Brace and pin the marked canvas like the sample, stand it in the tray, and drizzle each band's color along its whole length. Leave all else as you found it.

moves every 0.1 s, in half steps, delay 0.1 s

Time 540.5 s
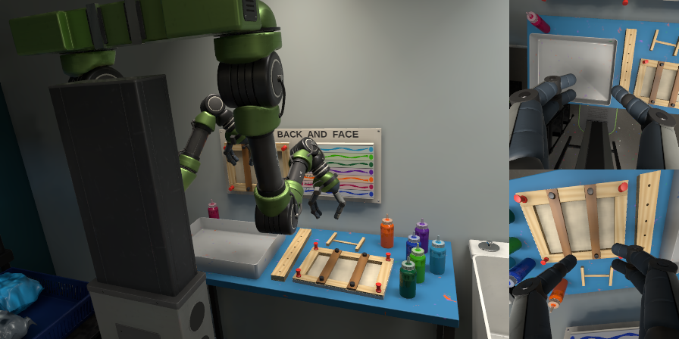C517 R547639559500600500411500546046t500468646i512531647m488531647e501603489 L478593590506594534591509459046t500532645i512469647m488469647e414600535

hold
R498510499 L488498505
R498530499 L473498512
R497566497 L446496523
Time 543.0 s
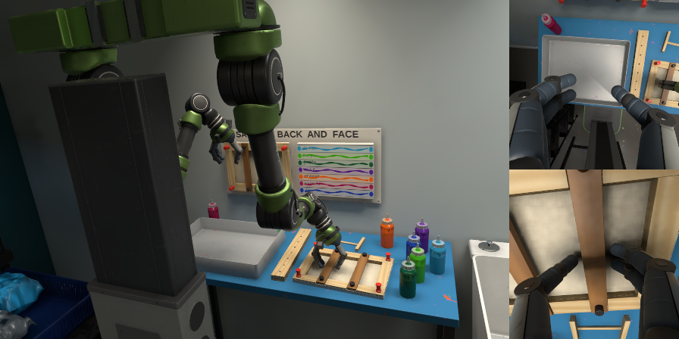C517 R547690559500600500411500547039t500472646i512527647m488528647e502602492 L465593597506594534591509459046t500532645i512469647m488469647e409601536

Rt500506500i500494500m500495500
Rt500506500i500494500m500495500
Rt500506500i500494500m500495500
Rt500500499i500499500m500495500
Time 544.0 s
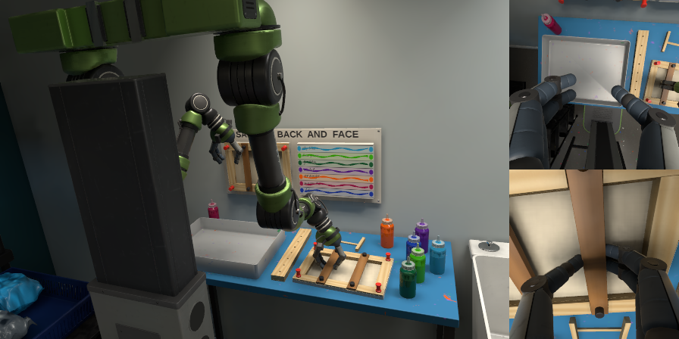C517 R547690559500600500411500547023t500480644i512520646m488520646e502602492 L465593597506594534591509459046t500532645i512469647m488469647e409601536

R498458499505500510500
R494420504510500520500t500537478
R489386513517500531500
R481360525523500541500
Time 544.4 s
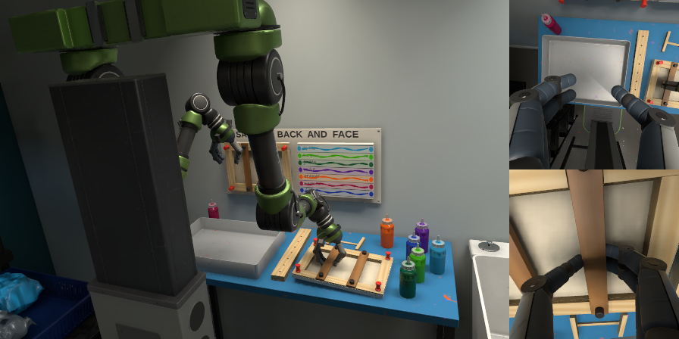C517 R547682559493600504412491546023t500480644i512520646m488520646e501603488 L465593597506594534591509459046t500532645i512469647m488469647e409601536

R472352535526500550500
R461354548526498555500
R452360558528498555500
R442370569528496555500
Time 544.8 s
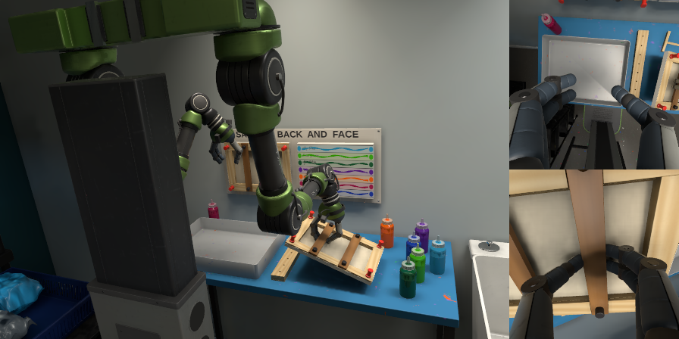C517 R541659566465592519419460543023t500480644i512520646m488520646e504602488 L465593597506594534591509459046t500532645i512469647m488469647e409601536

R435380578528496555500
R428390586528494557500
R421398590526494557500
R412406589528494557500
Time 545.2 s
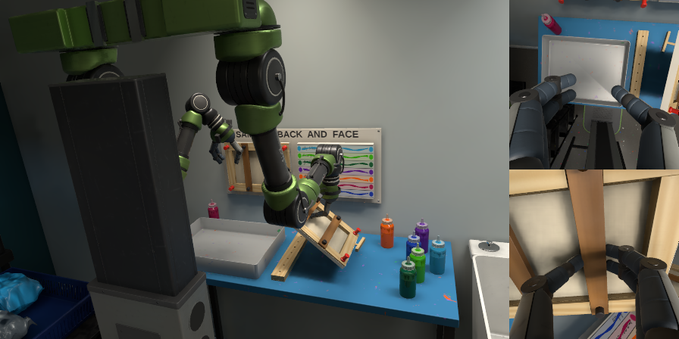C517 R530639579438572531436430532023t500480644i512520646m488520646e509600495 L465593597506594534591509459046t500532645i512469647m488469647e409601536

R406414583528494557500
R398426568529496560500
R391440551528498562500 L499498496
R381466529528498562500 L509502492
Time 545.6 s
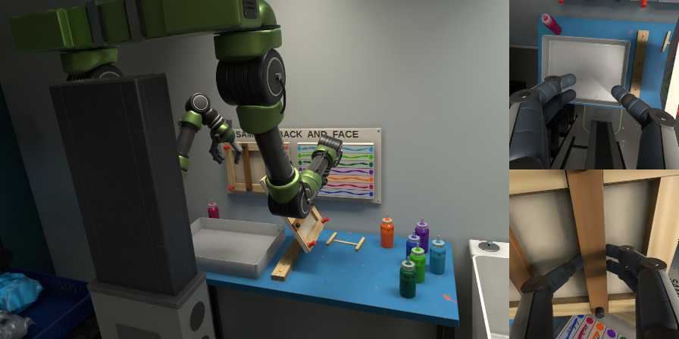C517 R514625593417542538462409517023t500480644i512520646m488520646e511598500 L465593597506594534591509459046t500532645i512469647m488469647e409601536

R375494510527500561500 L523506488
R377534498524500556500 L541514484
R386566495520502549500 L555518480
R415574496516502537500 L562520478
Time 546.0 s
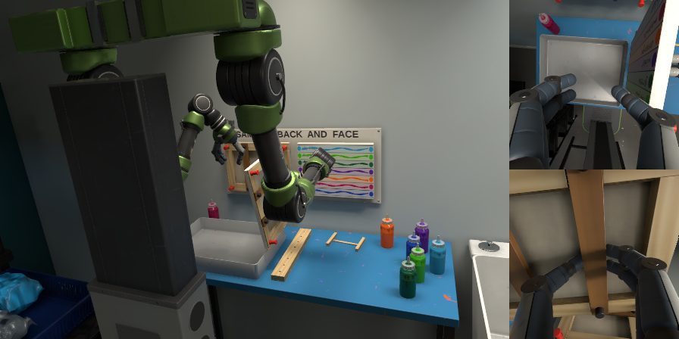C517 R493624595409506540494400502023t500480644i512520646m488520646e505601494 L469594595506594534591509459046t500532645i512469647m488469647e411601535

R442564496509502524500 L564520477
R470540496 L557518480
L545514483
R494504498 L526506490
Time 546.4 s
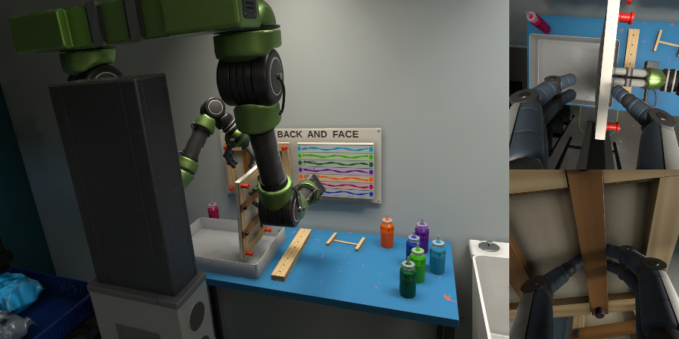C517 R484633595409491541508400496023t500480644i512520646m488520646e503601494 L480598592506594534591509459046t500532645i512469647m488469647e414600534

L511502493501500498500
Rt500537479i500468484m500469485
hold
hold
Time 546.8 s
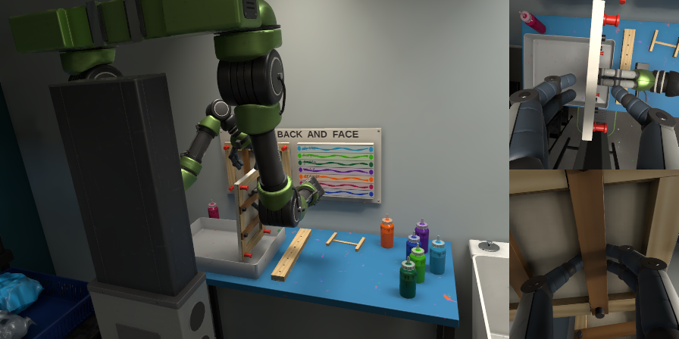C517 R484634595409491541508400497023t500480644i512520646m488520646e503601494 L482599591506594535591509459046t500532645i512469647m488469647e414600533

hold
hold
L499512502
L500526506
L498544514
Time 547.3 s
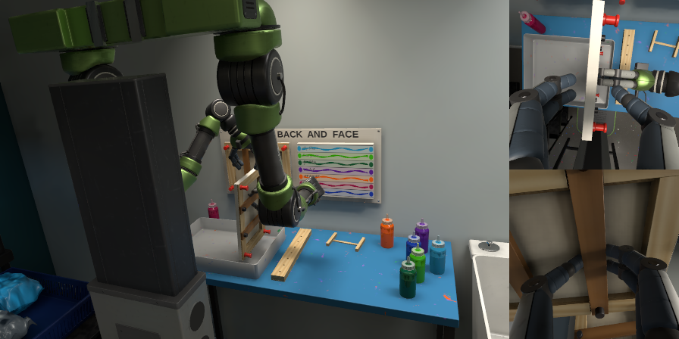C517 R484634595409491541508400497023t500480644i512520646m488520646e503601494 L482599592507594535591509459046t500532645i512469647m488469647e414600533

L496552518
L496552518
L498544514
L499526508
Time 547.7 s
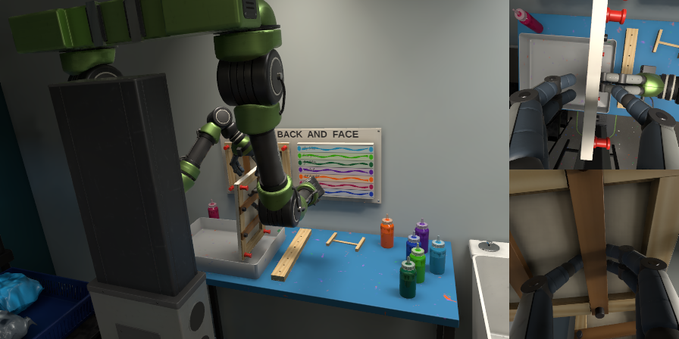C517 R484634595409491541508400497023t500480644i512520646m488520646e503601494 L482608595506594534591509459046t500532645i512469647m488469647e411602531

hold
hold
L499500497t500496500i500504500m500504500
Lt500495500i500505500m500505500
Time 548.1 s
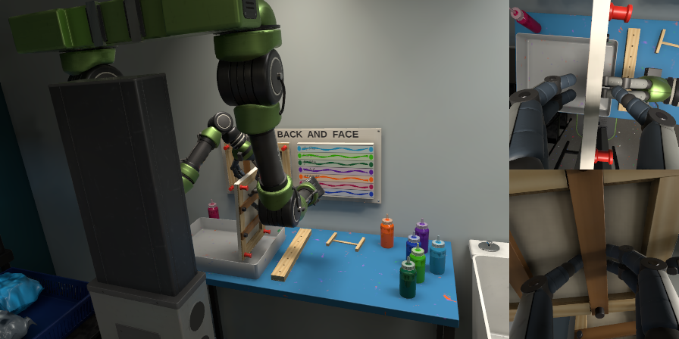C517 R484634595409491541508400497023t500480644i512520646m488520646e503601494 L482610596507594535591509459045t500531645i512469647m488469647e410602531

Lt500495500i500505500m500505500
Lt500495500i500505500m500505500
Lt500495500i500505500m500505500
Lt500495500i500505500m500505500
